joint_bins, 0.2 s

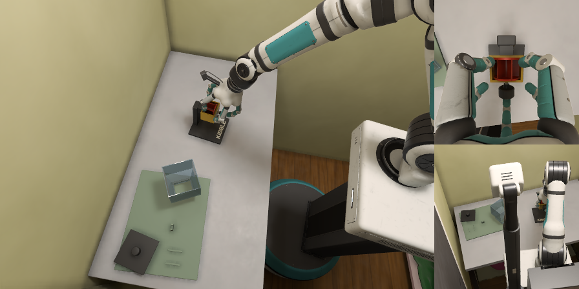R joints 12 31 115 15 16 118, 612 -99 1003, 34 0 -94, -76 -59 -27, 82, tips 0 -47 147, 45 -14 147, 28 38 147, -31 42 147, -44 -15 147. Torso joints 799. Base. Camera 491 407 1716, 9 -45 -89, -95 -32 6

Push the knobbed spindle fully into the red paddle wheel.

128 129 126 127 129 129 105 128 128 128 128 128 128 128 128 128 129 127 127 128 128 128 128 128 128 128
